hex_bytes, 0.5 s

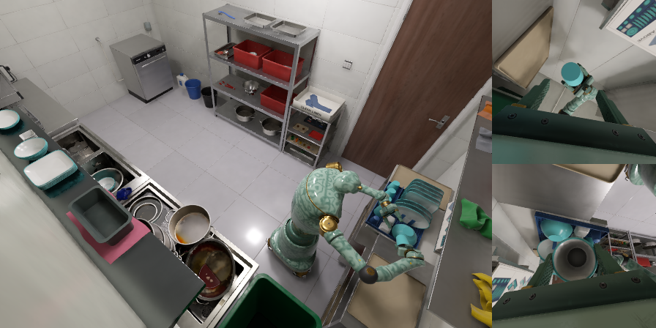R 997 1475 567, 31 73 61, -95 20 24, 72. L 1013 1479 732, 6 2 -100, 32 -95 0, 88. Base. Camera 2499, 1 76 65, 100 -1 0

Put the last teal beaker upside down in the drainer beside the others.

71880C8A682B7598626F27D78348647357EA769331800800800
